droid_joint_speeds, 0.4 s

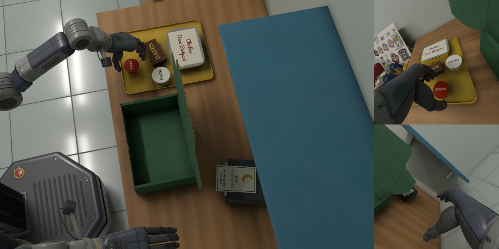R joints 48 24 -18 124 29 -86 -10, 479 -333 258, 42 -2 -91, 91 -4 42, 96, tips 15 -12 123, 21 106 124, 4 106 125, -13 107 122, -28 104 102. L joints 2 14 8 98 -1 -75 9, 523 254 52, 3 -11 -99, -95 -30 0, 70, tips 15 -5 124, 21 -90 126, 4 -90 125, -12 -89 122, -28 -91 109. Torso joints 600. Base. Camera 543 -450 1258, 8 35 -93, 97 -25 -1

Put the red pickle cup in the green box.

[0.00, 0.00, 0.00, 0.00, 0.00, 0.00, 0.00, 0.00, 0.000, 0.000, 0.000, 0.000, 0.000, 0.000, 0.000, 0.000, 0.000, 0.000, 0.000, 0.000, 0.000, 0.000, 0.000, -0.01, -0.08, 0.00, -0.12, 0.01, 0.20, 0.01, 0.36, 0.000, -0.006, 0.000, 0.000, 0.009, 0.000, 0.000, 0.004, 0.000, 0.000, 0.000, 0.000, 0.000, 0.004, 0.001, 0.000, 0.000, 0.000, 0.000]
